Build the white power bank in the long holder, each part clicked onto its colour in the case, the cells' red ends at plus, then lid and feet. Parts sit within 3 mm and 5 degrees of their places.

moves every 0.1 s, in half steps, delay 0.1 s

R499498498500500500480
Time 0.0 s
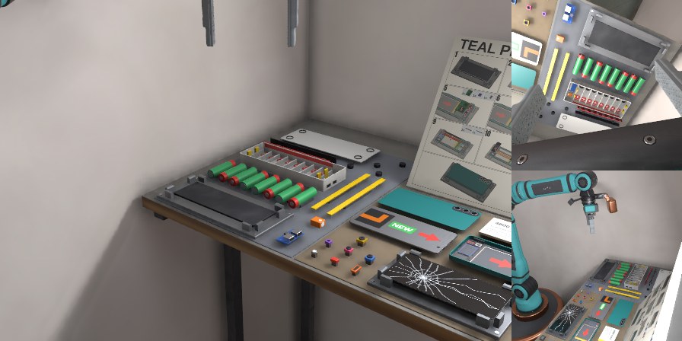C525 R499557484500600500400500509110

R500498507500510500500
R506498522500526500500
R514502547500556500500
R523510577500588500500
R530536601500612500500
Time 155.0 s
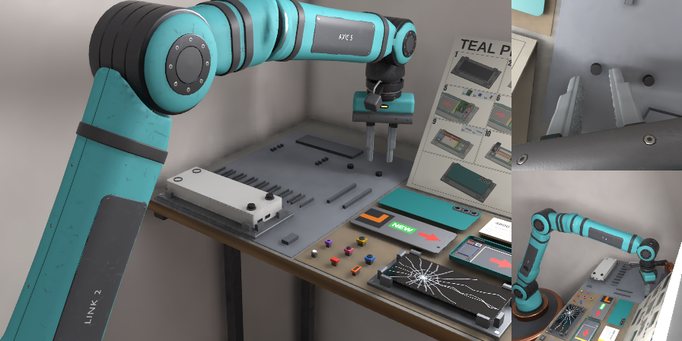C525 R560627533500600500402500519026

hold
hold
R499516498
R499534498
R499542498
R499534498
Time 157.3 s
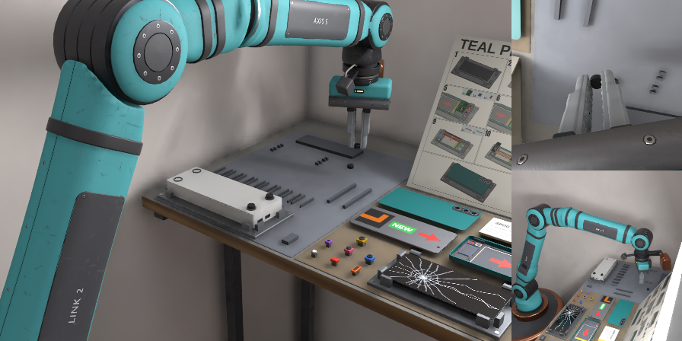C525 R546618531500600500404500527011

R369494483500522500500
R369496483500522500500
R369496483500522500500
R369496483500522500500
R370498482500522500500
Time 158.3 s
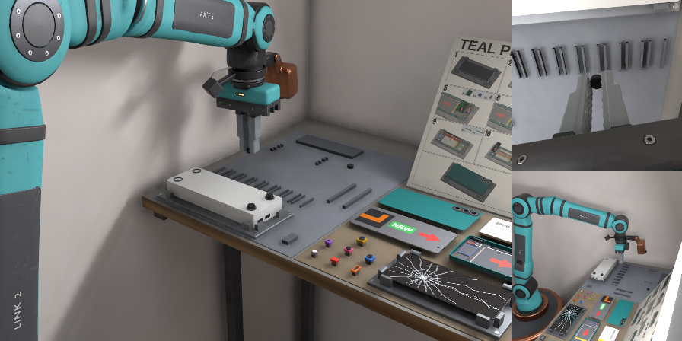C525 R494618525500600500416500555011

R380502483500520500500
R396508485501518502500
R427518490
R455524494501506502500
R479522496
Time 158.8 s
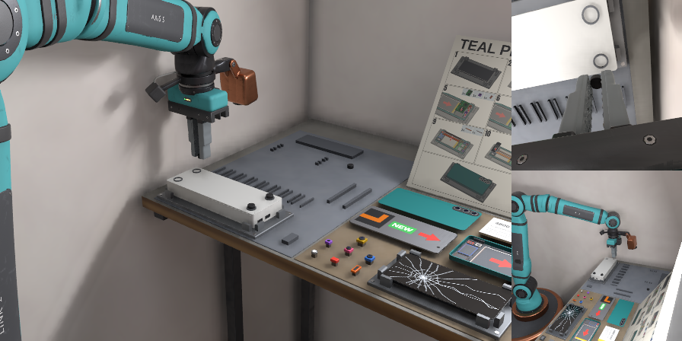C525 R473620522500600500424500565011

R492512498500502500500
hold
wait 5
R501498497
hold
hold
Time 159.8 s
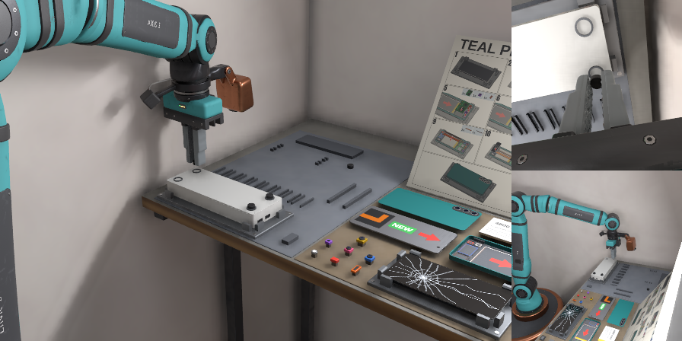C525 R472622522500600500424500565011

R499498498
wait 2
R499506498
R499514498
R499518498
R497514499
hold
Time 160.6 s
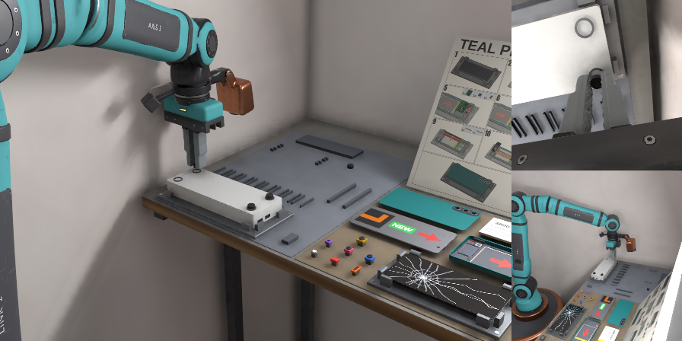C525 R472624522500600500424500565011

R499500498500500500510
R500498500500500500508
hold
hold
hold
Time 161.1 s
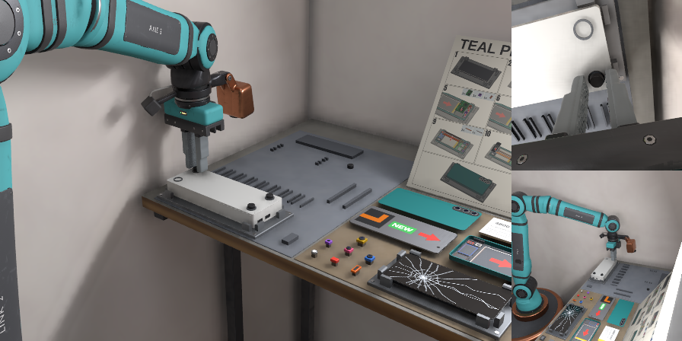C525 R472625522500600500424500565019

hold
R498490497
R498484497
R498484497
hold
hold
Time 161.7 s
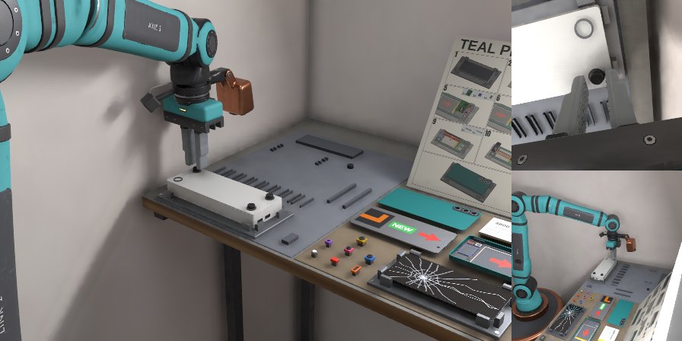C525 R472623522500600500424500565019

R499498498500500500481
hold
hold
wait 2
R499502498
R499506498
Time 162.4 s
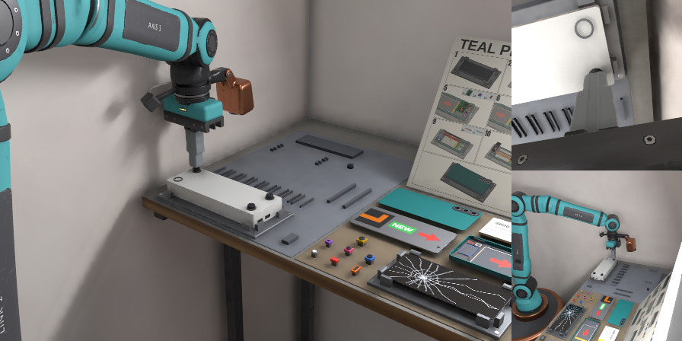C525 R472623522500600500424500565000

R499512498
R499516498
R499518498
R499526498
hold
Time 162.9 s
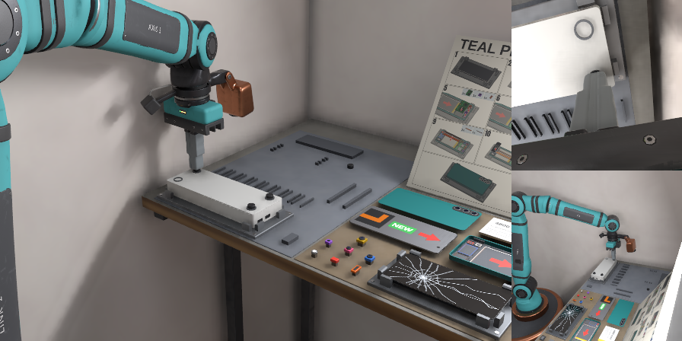C525 R472625522500600500424500565000

R499524498
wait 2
R499500498
R504482500
R525474506
R552472513500500500526
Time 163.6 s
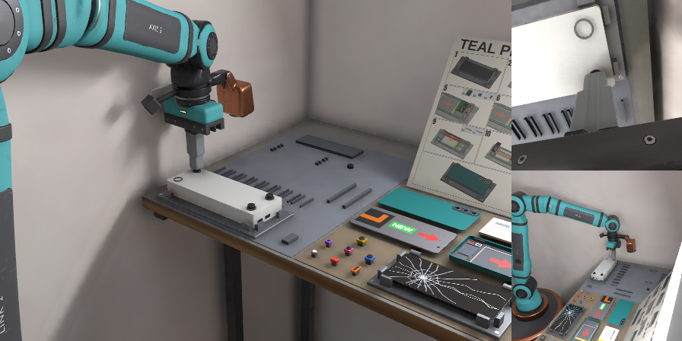C525 R473623522500600500424500565000

R589480521
R618490530
R635496536
R643498536
R645498537
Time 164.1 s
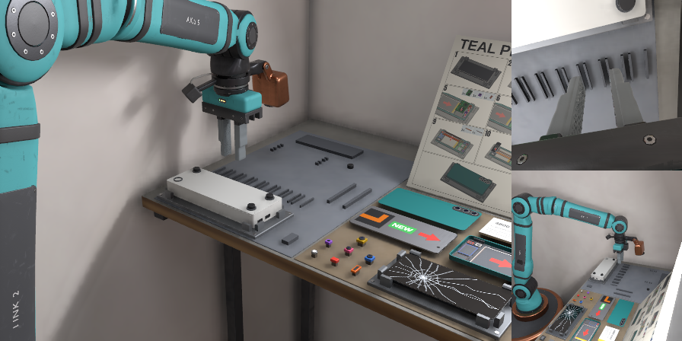C525 R492621527499600500424500566026

R645498537
R644498538
R644498538
R642496539
R641498537
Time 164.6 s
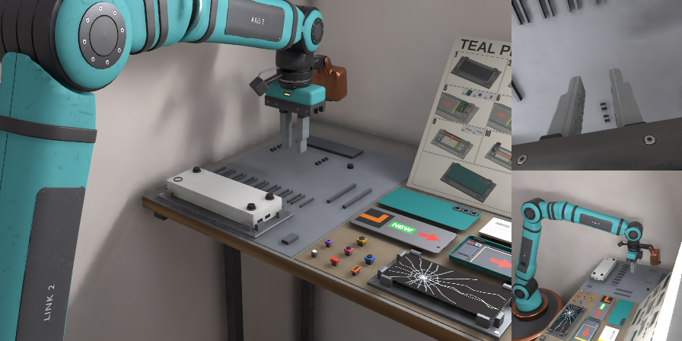C525 R522621535499600500424500566026

R634506534
R621516530
R588530522
R552538513
R522530506
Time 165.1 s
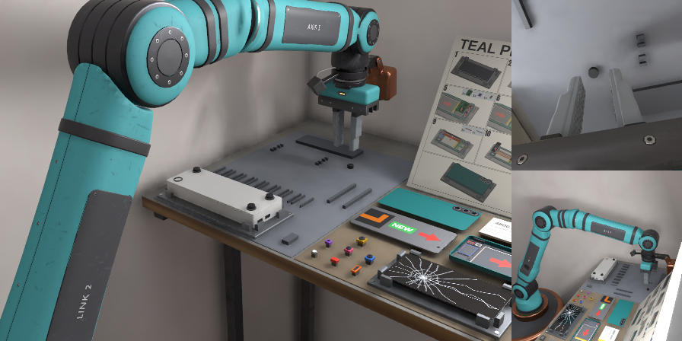C525 R547626542499600500424500566026

hold
hold
hold
hold
R497516499
R496532498
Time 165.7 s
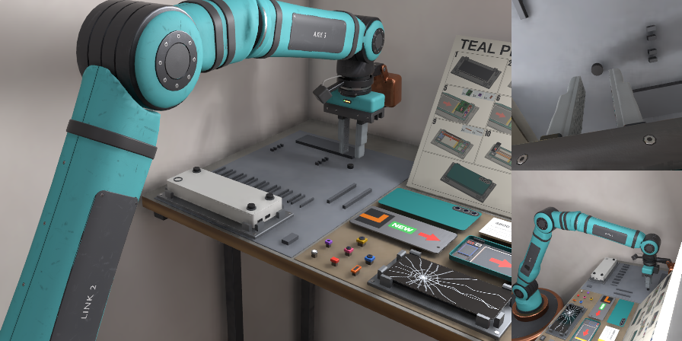C525 R548628542500600500424500565026

R496540498
R497532499
hold
hold
hold
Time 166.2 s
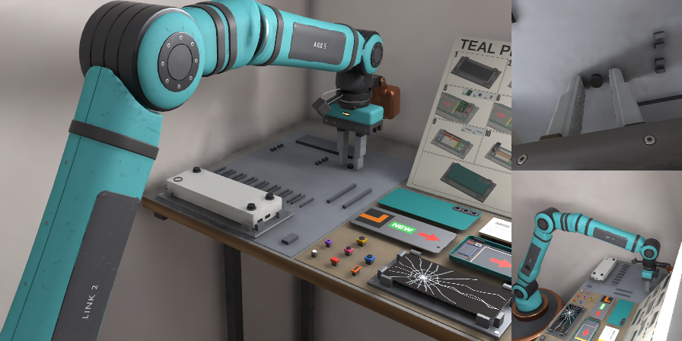C525 R548634542500600500424500565026

R498496497500500500474
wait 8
R497496499
hold
hold
R496474498
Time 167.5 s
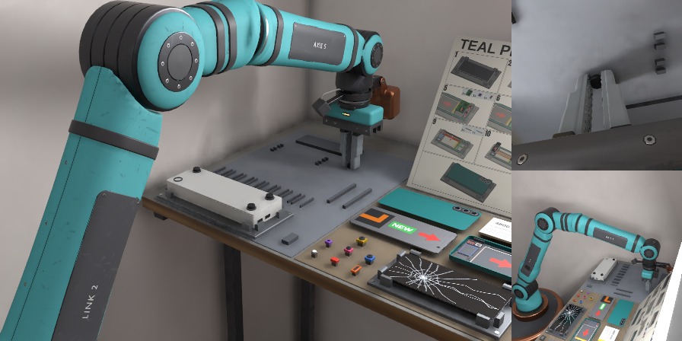C525 R548634542500600500424500565011

R490450494
R469418488
R446400479
R416408469
R396428462
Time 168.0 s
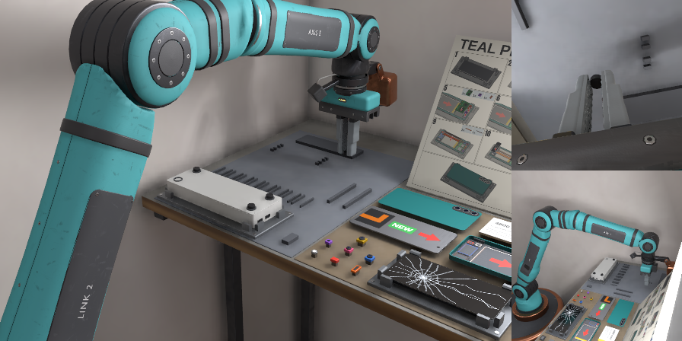C525 R543622541500600500424500565011

R383460456
R378480456
R376492455
R376496455
R375496454
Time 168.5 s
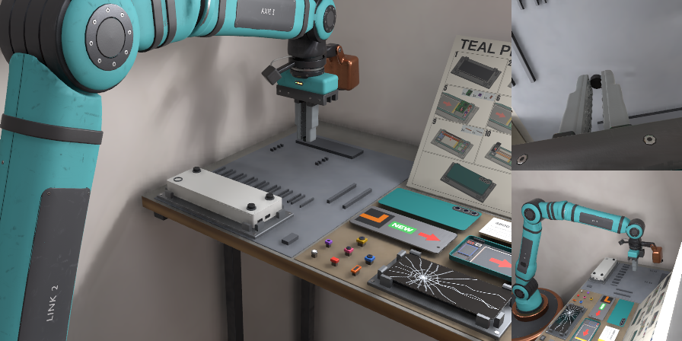C525 R522616533500600500424500565011

R375498454
R375498454
R376498455
R376496455
R376496455
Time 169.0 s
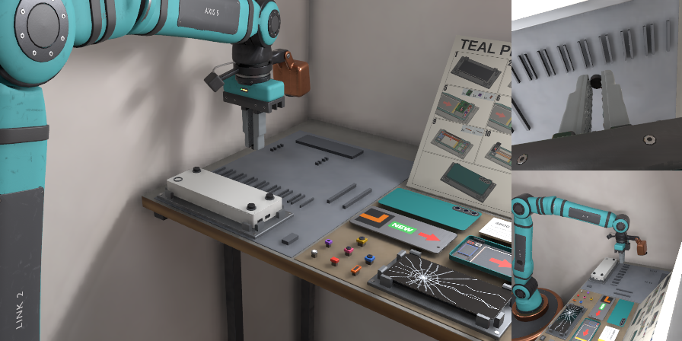C525 R497616524500600500424500565011

R376496455
R377498454
R389508459
R404518464
R434530474
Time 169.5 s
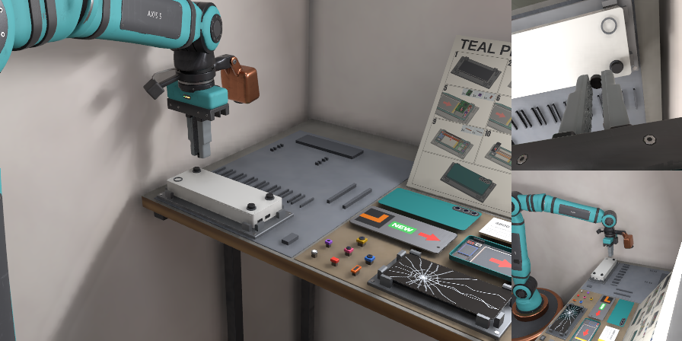C525 R472616516500600500424500565011

R460534484
R483526491
R493514497
hold
hold
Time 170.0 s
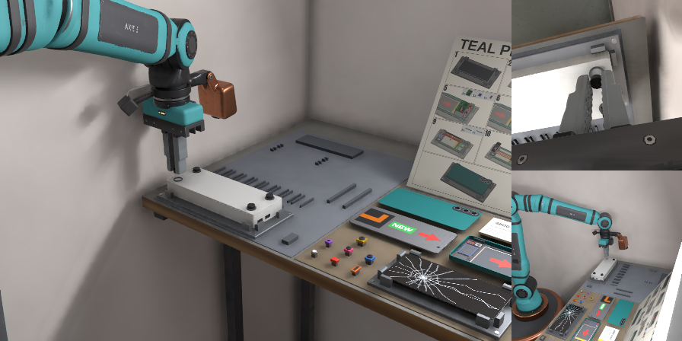C525 R464622512500600500424500565011

hold
R499506498
R499512498
R499516498
R499512498
R499508498
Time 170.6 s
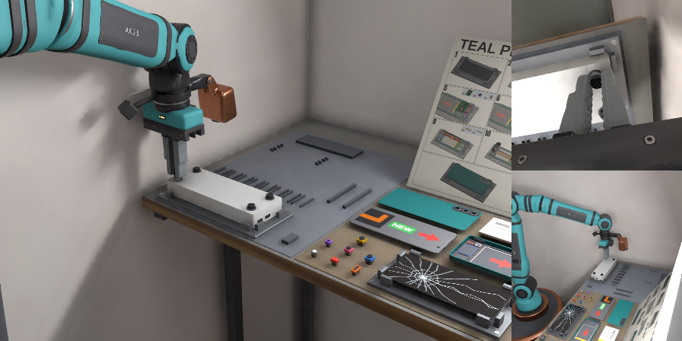C525 R464624512500600500424500565011

R499502498502500499510
R499500498502500499508
R499498498
R499498498500500500500
hold
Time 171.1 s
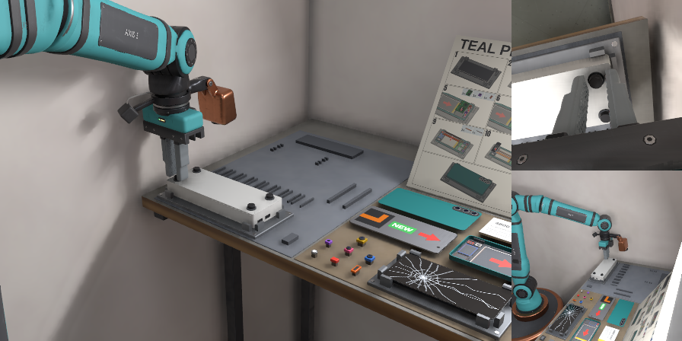C525 R464625512500600500424500565019

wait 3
R502498499
hold
hold
R499492498
R499484498
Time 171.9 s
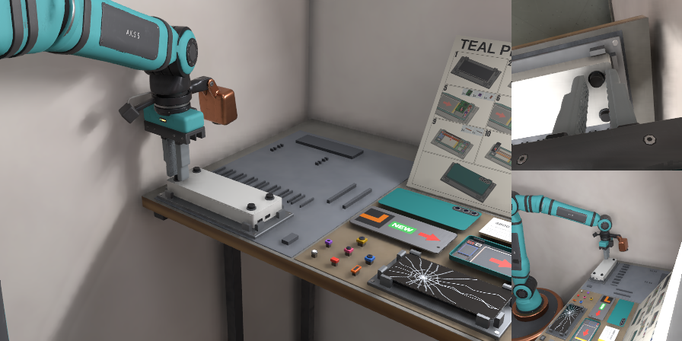C525 R464625513500600500424500565019

hold
R499490498
hold
R499498498500500500481
hold
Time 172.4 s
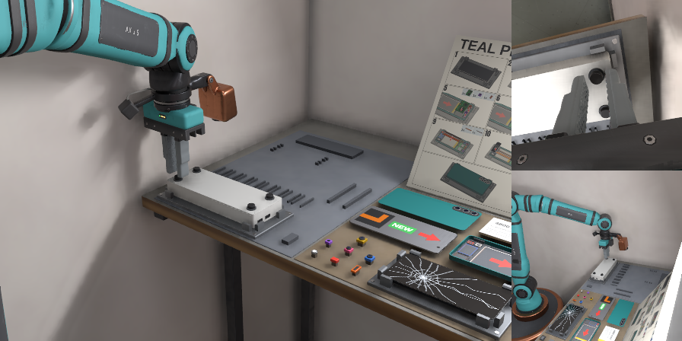C525 R464623513500600500424500565019

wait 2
R499498498
R499502498
R499506498
R499512498
R499516498
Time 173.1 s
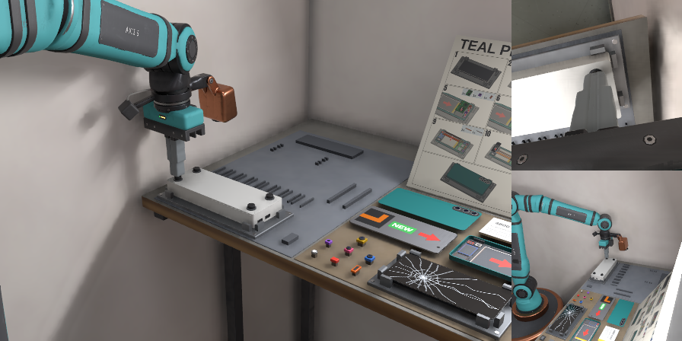C525 R464624512500600500424500565000

R499518498
R499524498
R499524498
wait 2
R499506498
R501484497
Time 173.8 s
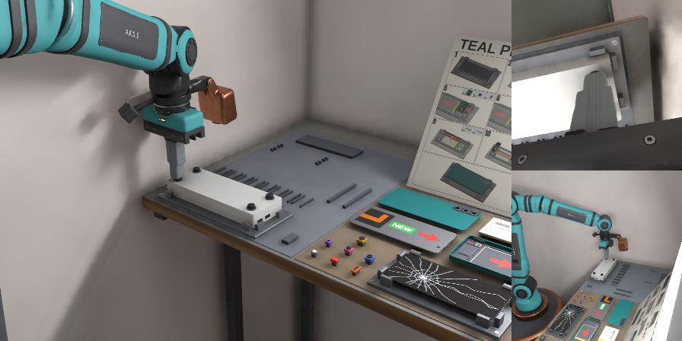C525 R464625512500600500424500565000

R512454493
R526420485500500500540
R546394472500500500540
R561388466500500500540
R560388469500500500540
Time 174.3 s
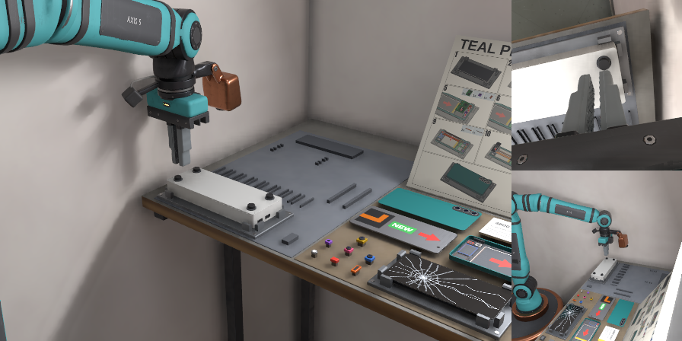C525 R467615511500600500424500565019

R550394475500500500530
R529406485
R513424490
R502452496
hold
